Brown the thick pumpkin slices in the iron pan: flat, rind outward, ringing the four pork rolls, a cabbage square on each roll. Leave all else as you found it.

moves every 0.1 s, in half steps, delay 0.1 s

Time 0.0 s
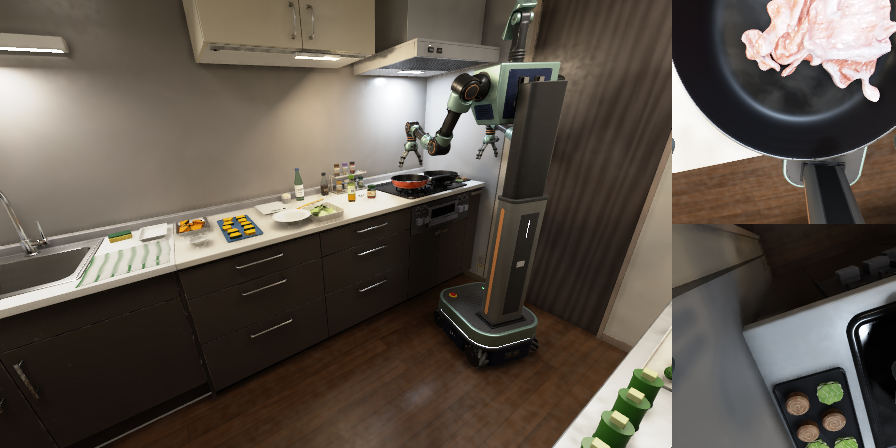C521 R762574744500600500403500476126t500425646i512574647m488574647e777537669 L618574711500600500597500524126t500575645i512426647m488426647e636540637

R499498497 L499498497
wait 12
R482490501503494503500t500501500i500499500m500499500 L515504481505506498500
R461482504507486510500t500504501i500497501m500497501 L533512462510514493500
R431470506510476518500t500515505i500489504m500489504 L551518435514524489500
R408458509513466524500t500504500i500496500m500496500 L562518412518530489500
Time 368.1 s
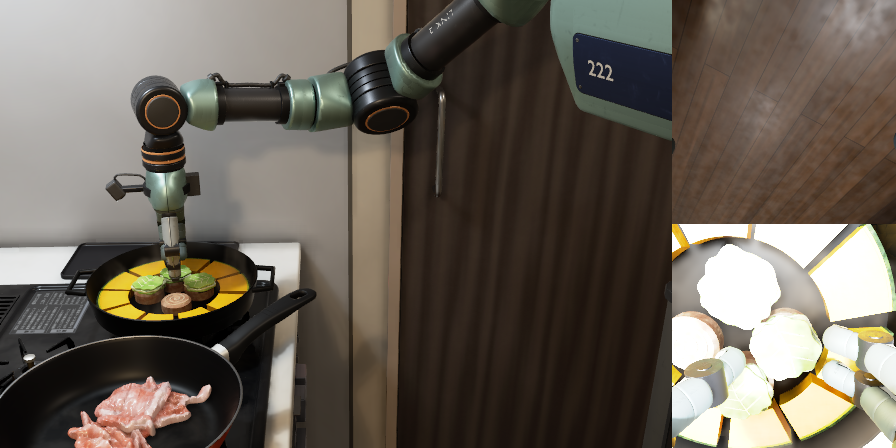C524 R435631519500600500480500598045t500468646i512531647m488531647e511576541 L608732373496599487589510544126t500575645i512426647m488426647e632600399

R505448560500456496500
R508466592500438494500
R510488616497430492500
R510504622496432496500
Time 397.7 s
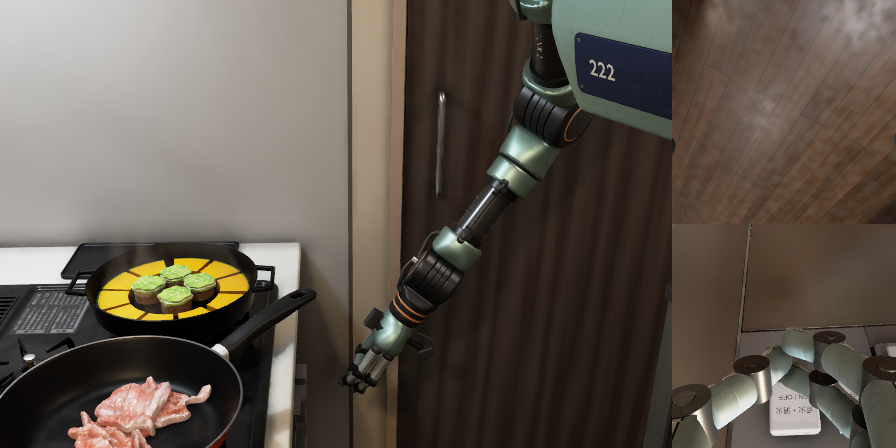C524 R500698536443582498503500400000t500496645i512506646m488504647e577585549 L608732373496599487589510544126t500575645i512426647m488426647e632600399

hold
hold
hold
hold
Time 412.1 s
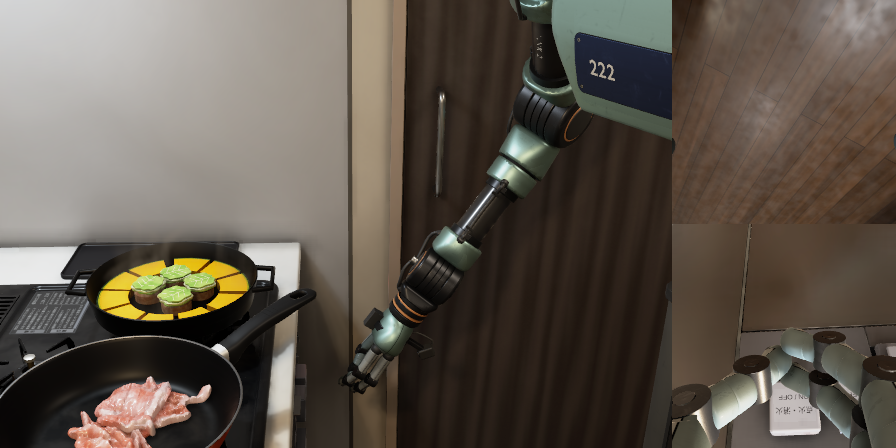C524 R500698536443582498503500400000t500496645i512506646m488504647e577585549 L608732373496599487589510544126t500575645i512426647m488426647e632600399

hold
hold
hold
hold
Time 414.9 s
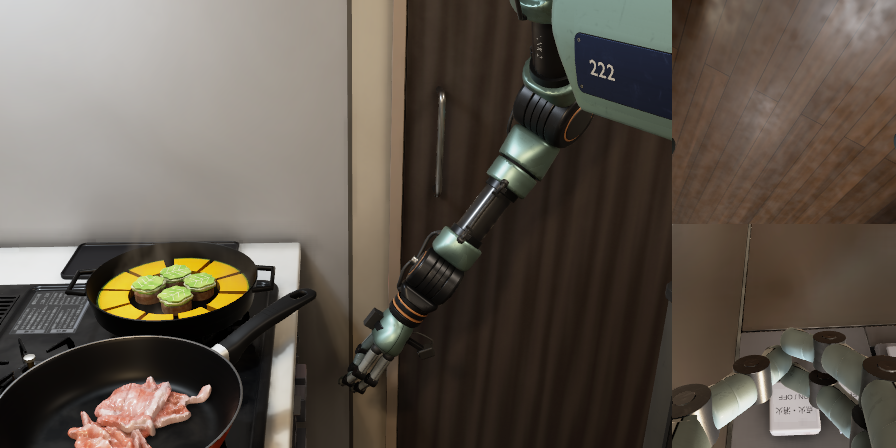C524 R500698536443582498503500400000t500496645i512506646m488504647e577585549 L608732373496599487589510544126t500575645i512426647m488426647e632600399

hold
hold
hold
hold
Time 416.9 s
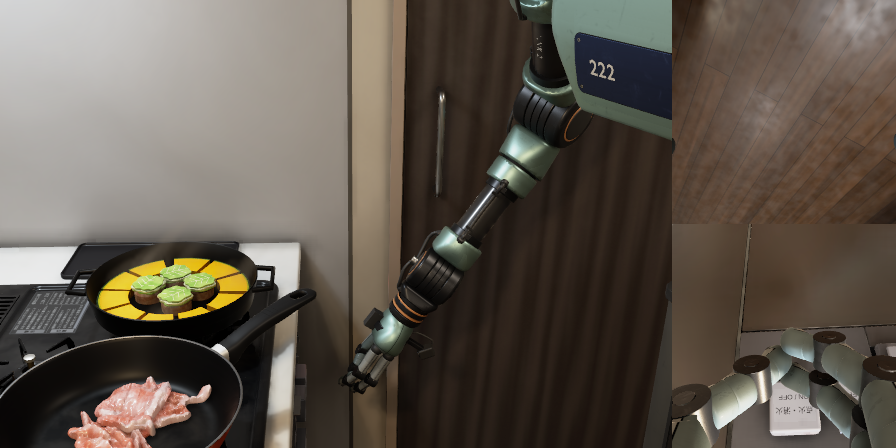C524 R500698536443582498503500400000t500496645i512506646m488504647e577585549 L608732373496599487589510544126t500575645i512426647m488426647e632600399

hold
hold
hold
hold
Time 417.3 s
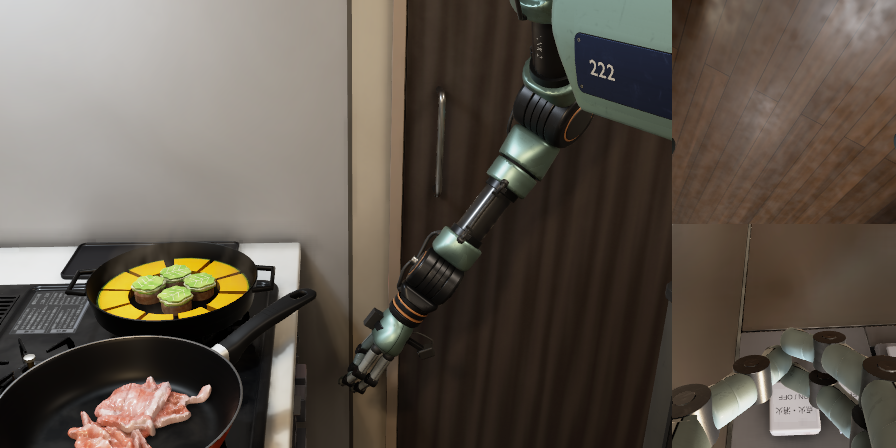C524 R500698536443582498503500400000t500496645i512506646m488504647e577585549 L608732373496599487589510544126t500575645i512426647m488426647e632600399

hold
hold
hold
hold
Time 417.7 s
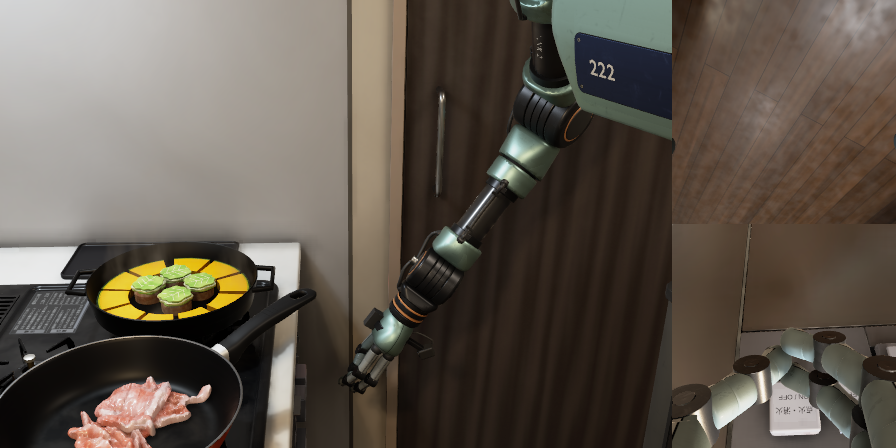C524 R500698536443582498503500400000t500496645i512506646m488504647e577585549 L608732373496599487589510544126t500575645i512426647m488426647e632600399

hold
hold
hold
hold
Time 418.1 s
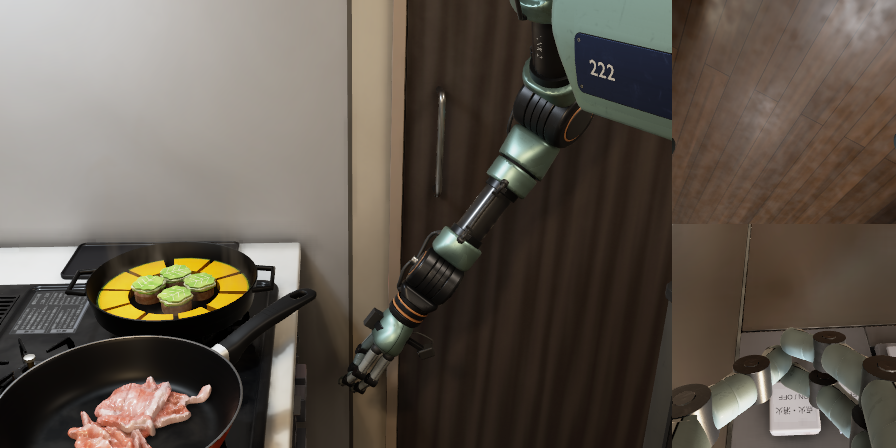C524 R500698536443582498503500400000t500496645i512506646m488504647e577585549 L608732373496599487589510544126t500575645i512426647m488426647e632600399

hold
hold
hold
hold
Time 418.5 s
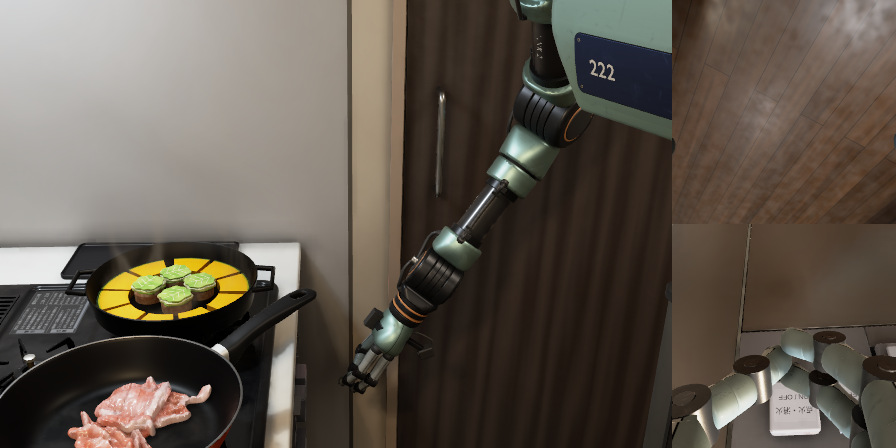C524 R500698536443582498503500400000t500496645i512506646m488504647e577585549 L608732373496599487589510544126t500575645i512426647m488426647e632600399

hold
hold
hold
hold
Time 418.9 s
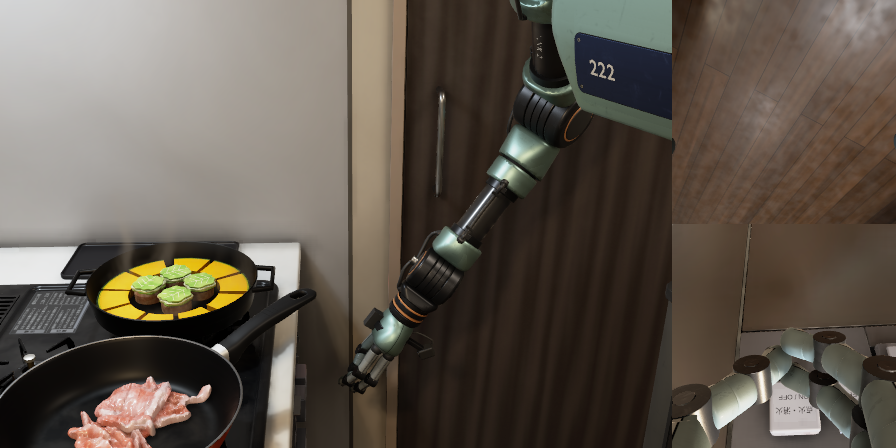C524 R500698536443582498503500400000t500496645i512506646m488504647e577585549 L608732373496599487589510544126t500575645i512426647m488426647e632600399

hold
hold
hold
hold
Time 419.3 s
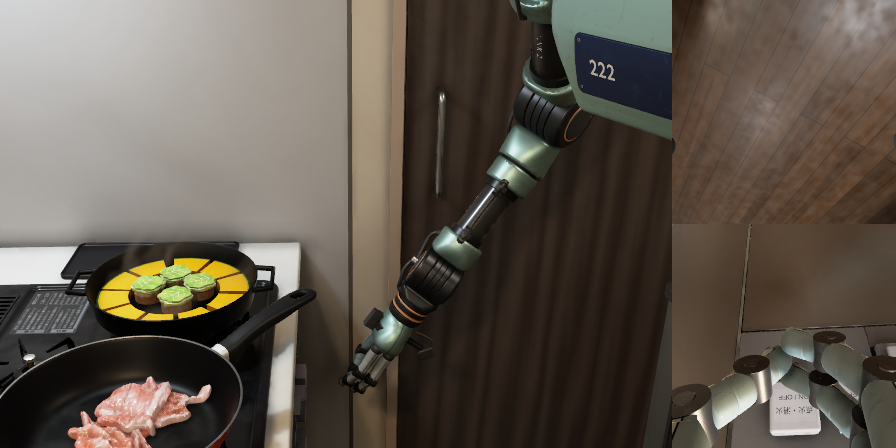C524 R500698536443582498503500400000t500496645i512506646m488504647e577585549 L608732373496599487589510544126t500575645i512426647m488426647e632600399

hold
hold
hold
hold
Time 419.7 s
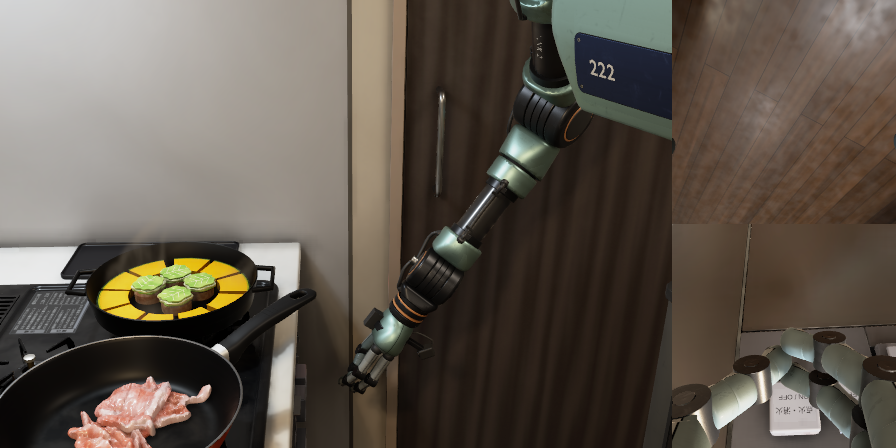C524 R500698536443582498503500400000t500496645i512506646m488504647e577585549 L608732373496599487589510544126t500575645i512426647m488426647e632600399

hold
hold
hold
hold
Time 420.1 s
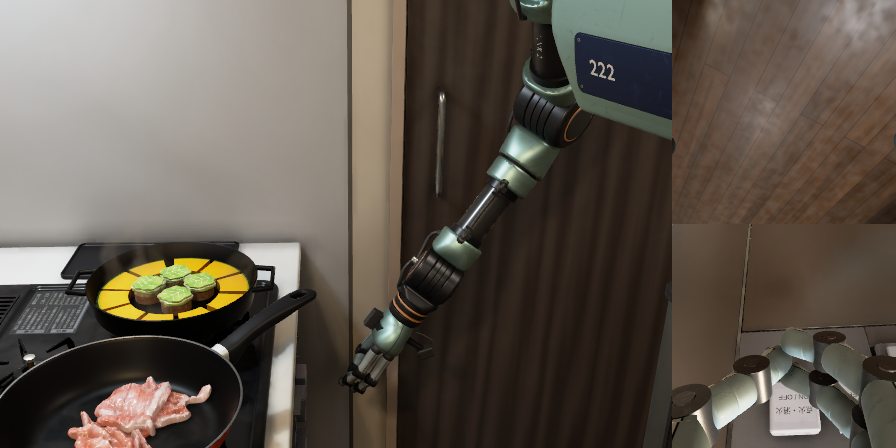C524 R500698536443582498503500400000t500496645i512506646m488504647e577585549 L608732373496599487589510544126t500575645i512426647m488426647e632600399

hold
hold
hold
hold
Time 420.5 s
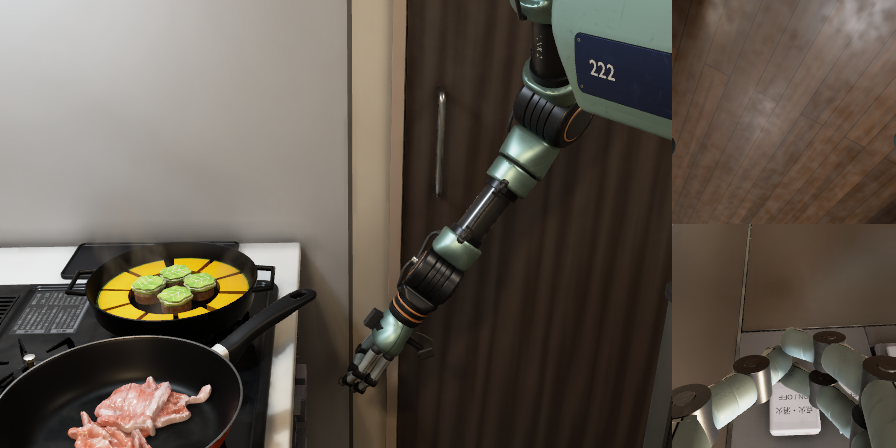C524 R500698536443582498503500400000t500496645i512506646m488504647e577585549 L608732373496599487589510544126t500575645i512426647m488426647e632600399

hold
hold
hold
hold
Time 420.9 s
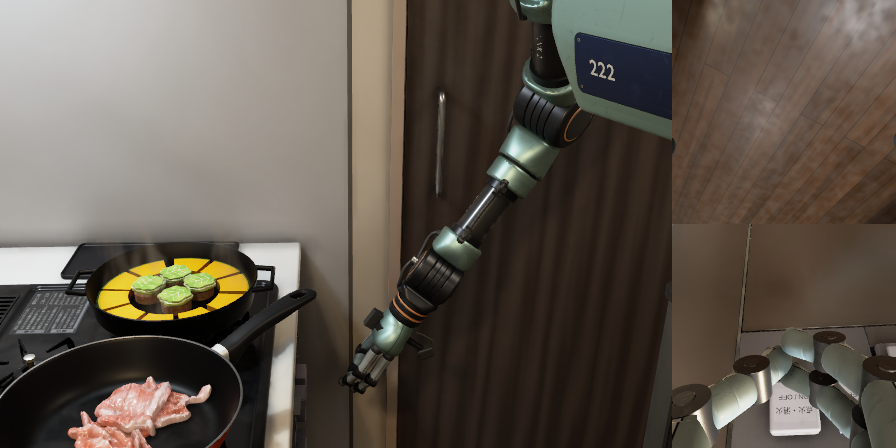C524 R500698536443582498503500400000t500496645i512506646m488504647e577585549 L608732373496599487589510544126t500575645i512426647m488426647e632600399

hold
hold
hold
hold
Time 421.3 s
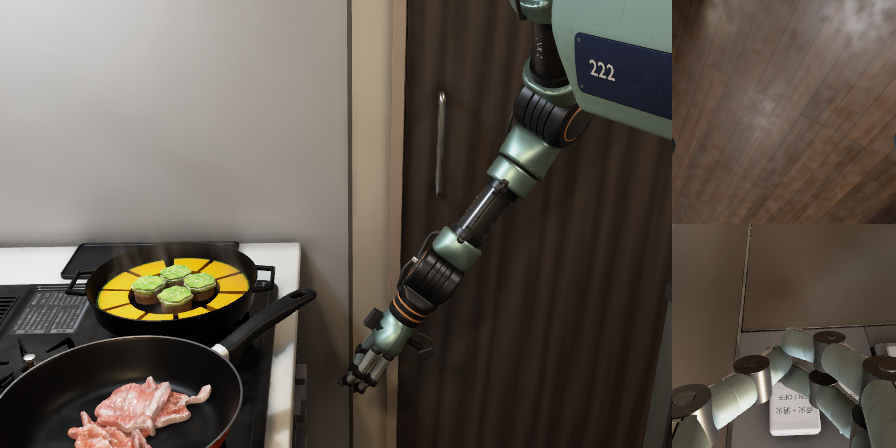C524 R500698536443582498503500400000t500496645i512506646m488504647e577585549 L608732373496599487589510544126t500575645i512426647m488426647e632600399

hold
hold
hold
hold
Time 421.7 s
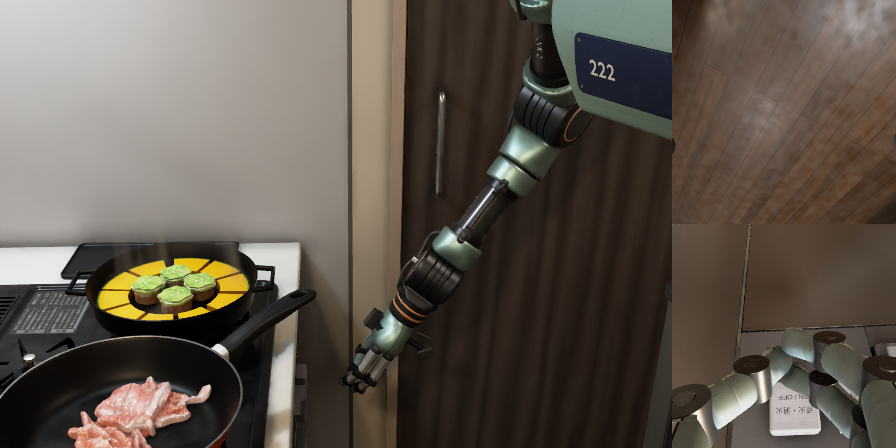C524 R500698536443582498503500400000t500496645i512506646m488504647e577585549 L608732373496599487589510544126t500575645i512426647m488426647e632600399

hold
hold
hold
hold
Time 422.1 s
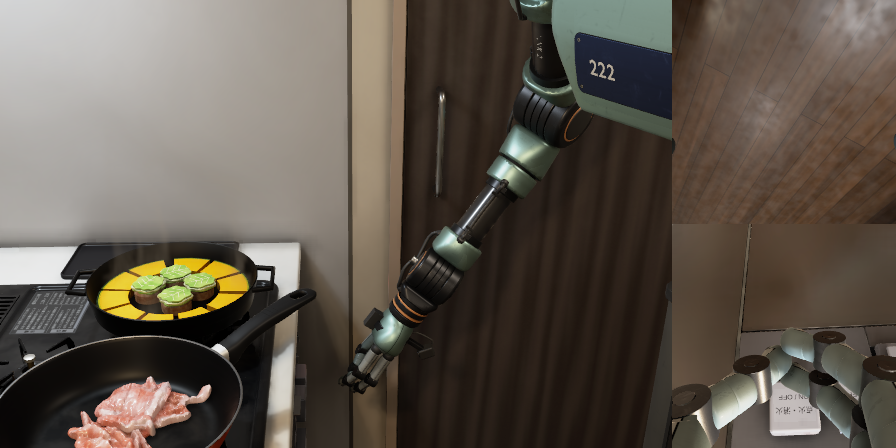C524 R500698536443582498503500400000t500496645i512506646m488504647e577585549 L608732373496599487589510544126t500575645i512426647m488426647e632600399

hold
hold
hold
hold
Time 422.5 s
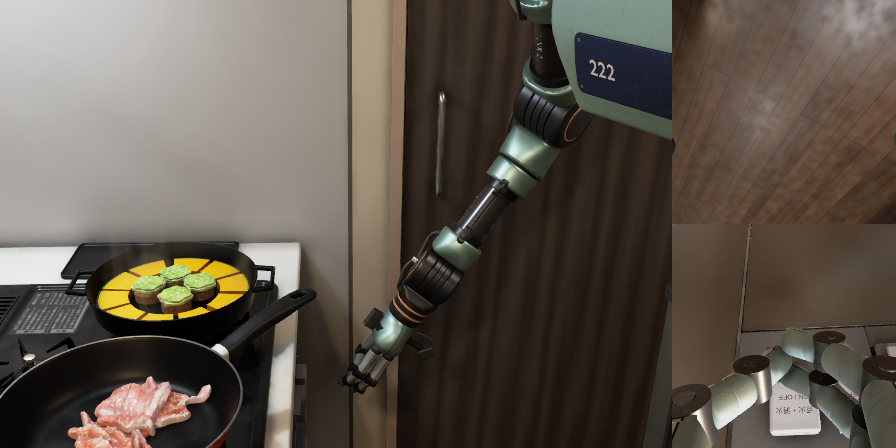C524 R500698536443582498503500400000t500496645i512506646m488504647e577585549 L608732373496599487589510544126t500575645i512426647m488426647e632600399

hold
hold
hold
hold
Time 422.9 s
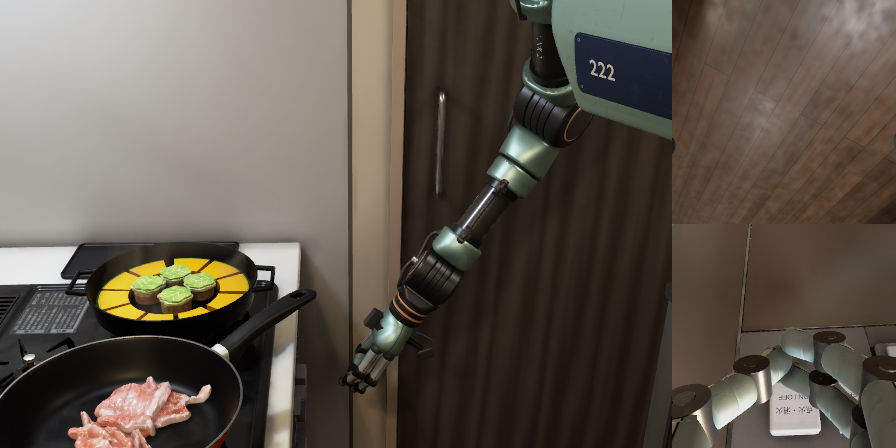C524 R500698536443582498503500400000t500496645i512506646m488504647e577585549 L608732373496599487589510544126t500575645i512426647m488426647e632600399

hold
hold
hold
hold
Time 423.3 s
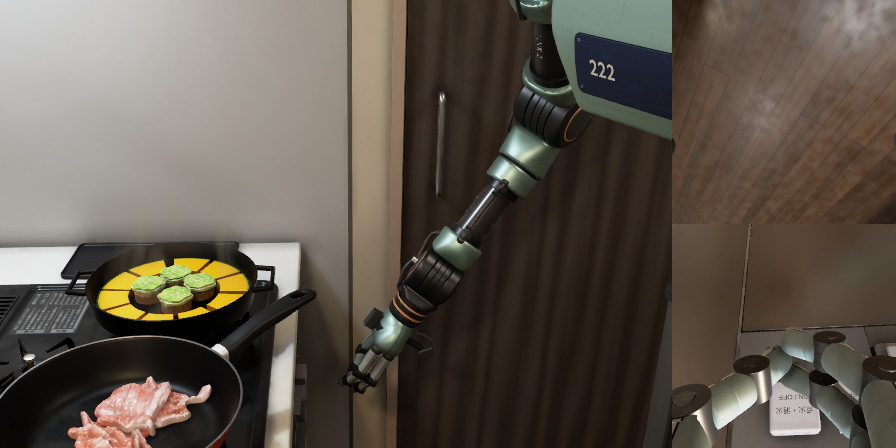C524 R500698536443582498503500400000t500496645i512506646m488504647e577585549 L608732373496599487589510544126t500575645i512426647m488426647e632600399

hold
hold
hold
hold
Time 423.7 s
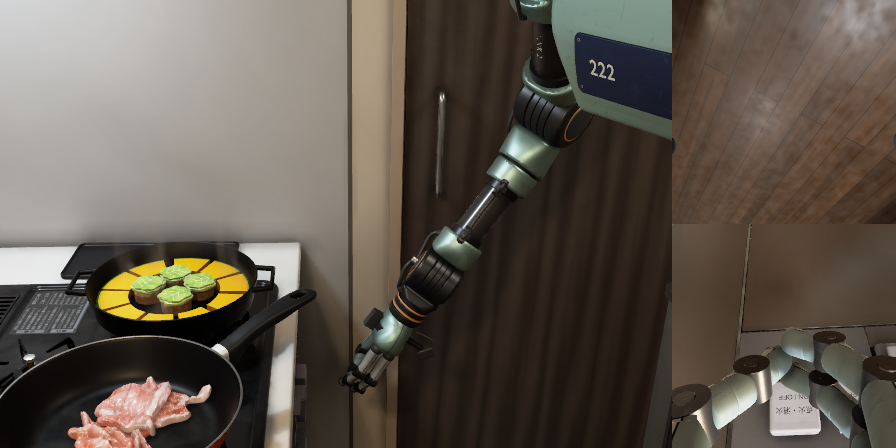C524 R500698536443582498503500400000t500496645i512506646m488504647e577585549 L608732373496599487589510544126t500575645i512426647m488426647e632600399

hold
hold
hold
hold
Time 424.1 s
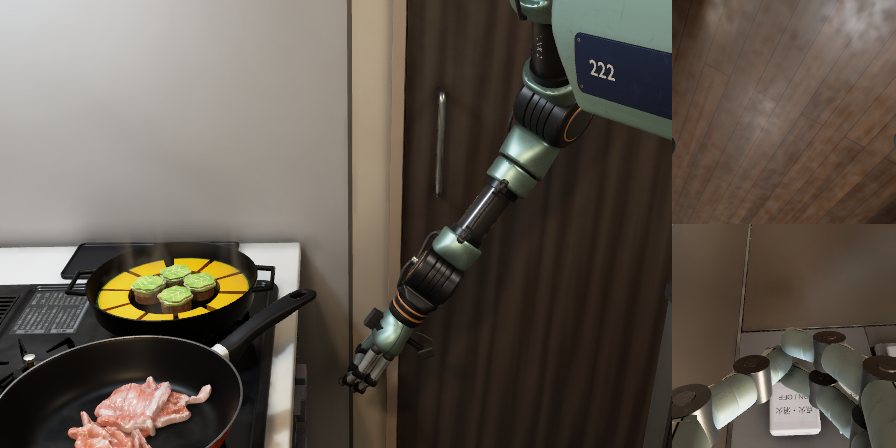C524 R500698536443582498503500400000t500496645i512506646m488504647e577585549 L608732373496599487589510544126t500575645i512426647m488426647e632600399

hold
hold
hold
hold
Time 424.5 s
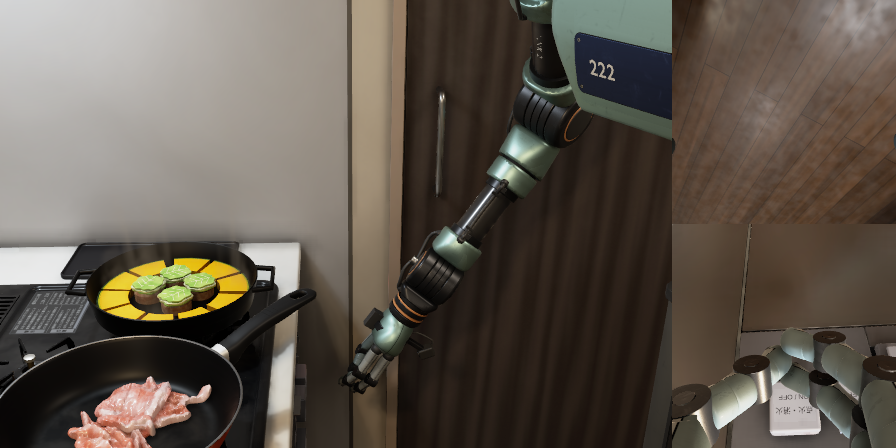C524 R500698536443582498503500400000t500496645i512506646m488504647e577585549 L608732373496599487589510544126t500575645i512426647m488426647e632600399

hold
hold
hold
hold
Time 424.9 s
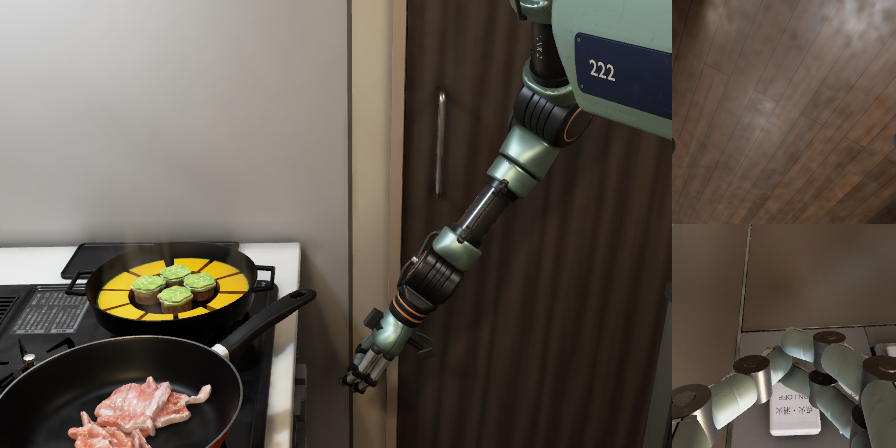C524 R500698536443582498503500400000t500496645i512506646m488504647e577585549 L608732373496599487589510544126t500575645i512426647m488426647e632600399

hold
hold
hold
hold
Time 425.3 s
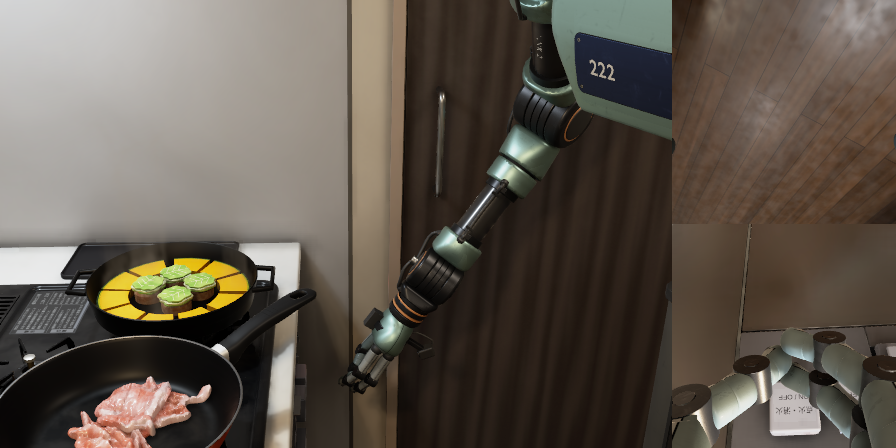C524 R500698536443582498503500400000t500496645i512506646m488504647e577585549 L608732373496599487589510544126t500575645i512426647m488426647e632600399

hold
hold
hold
hold
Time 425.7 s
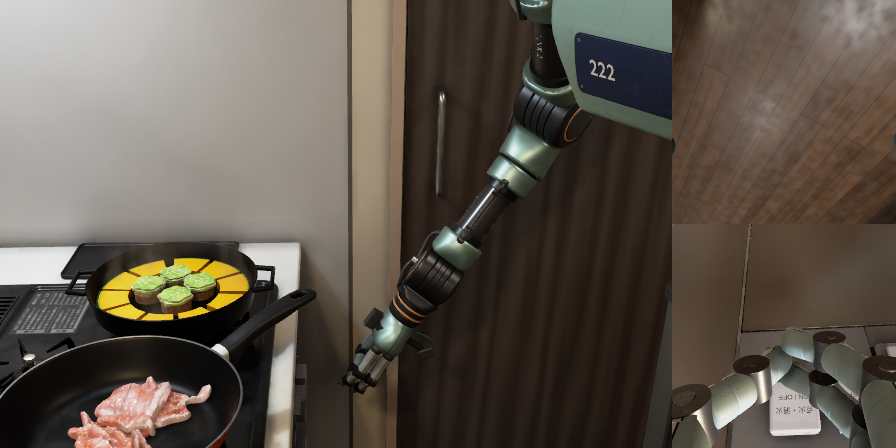C524 R500698536443582498503500400000t500496645i512506646m488504647e577585549 L608732373496599487589510544126t500575645i512426647m488426647e632600399

hold
hold
hold
hold
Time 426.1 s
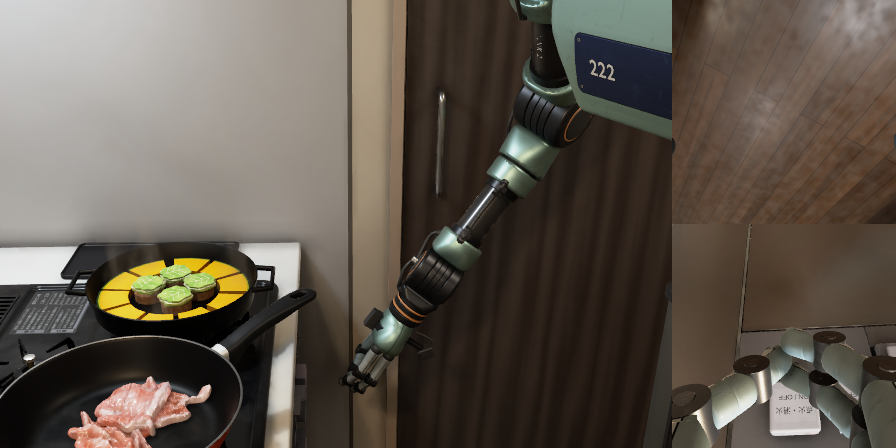C524 R500698536443582498503500400000t500496645i512506646m488504647e577585549 L608732373496599487589510544126t500575645i512426647m488426647e632600399

hold
hold
hold
hold
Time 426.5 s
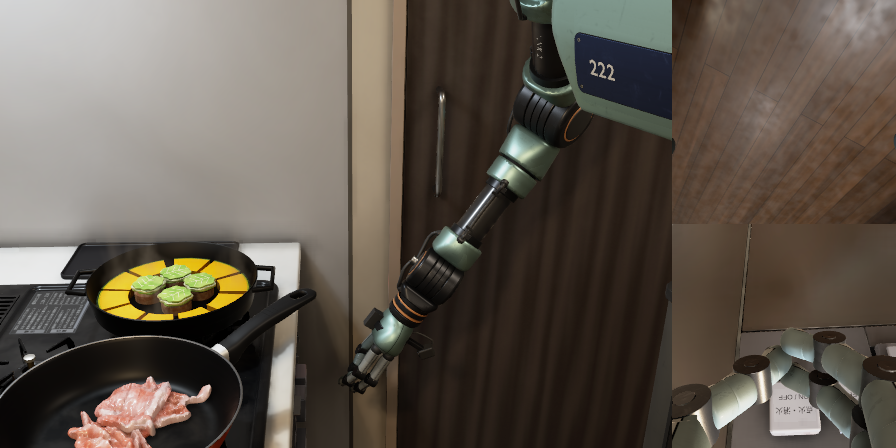C524 R500698536443582498503500400000t500496645i512506646m488504647e577585549 L608732373496599487589510544126t500575645i512426647m488426647e632600399

hold
hold
hold
hold
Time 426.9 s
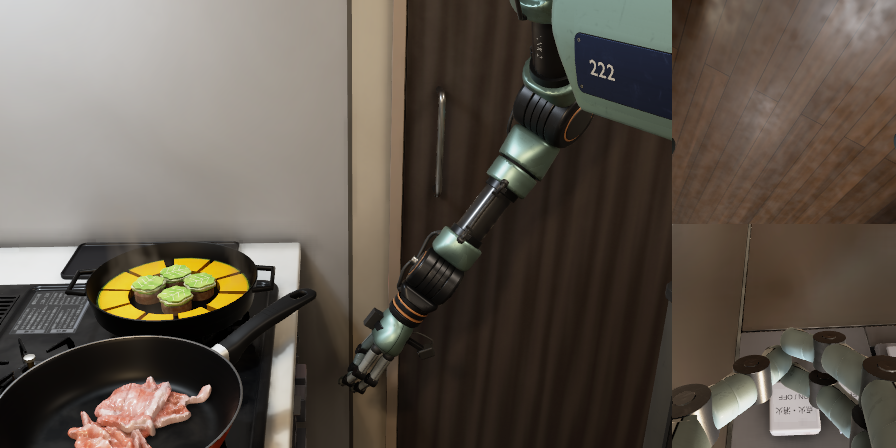C524 R500698536443582498503500400000t500496645i512506646m488504647e577585549 L608732373496599487589510544126t500575645i512426647m488426647e632600399

hold
hold
hold
hold
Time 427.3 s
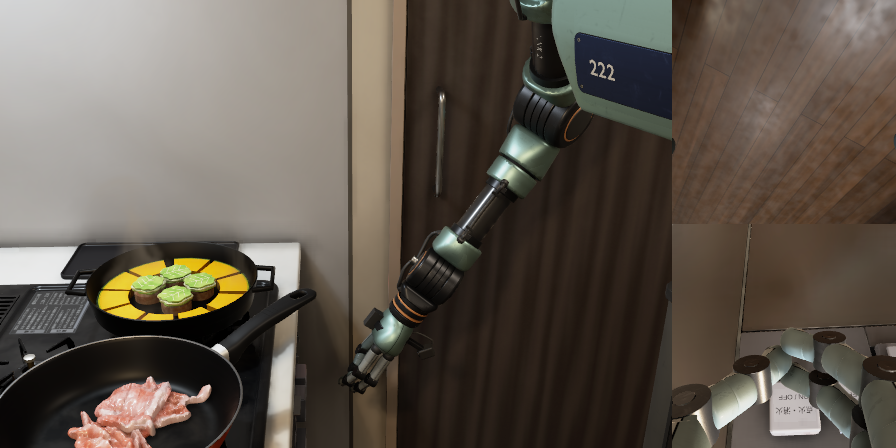C524 R500698536443582498503500400000t500496645i512506646m488504647e577585549 L608732373496599487589510544126t500575645i512426647m488426647e632600399

hold
hold
hold
hold
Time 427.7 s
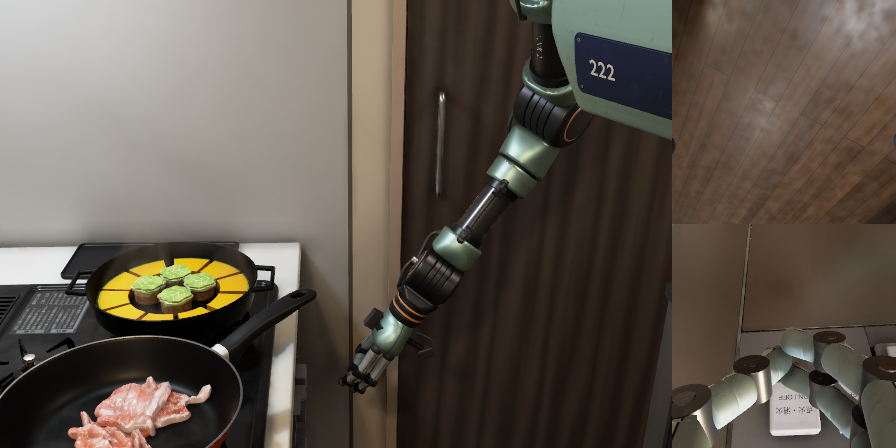C524 R500698536443582498503500400000t500496645i512506646m488504647e577585549 L608732373496599487589510544126t500575645i512426647m488426647e632600399

hold
hold
hold
hold
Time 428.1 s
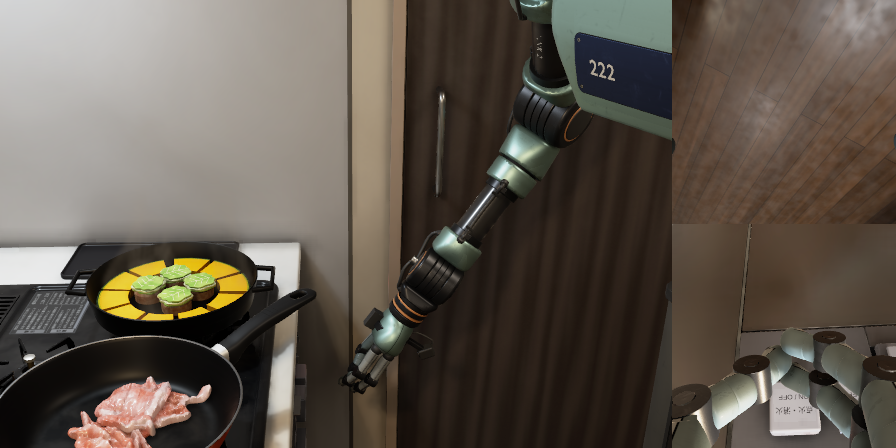C524 R500698536443582498503500400000t500496645i512506646m488504647e577585549 L608732373496599487589510544126t500575645i512426647m488426647e632600399

hold
hold
hold
hold
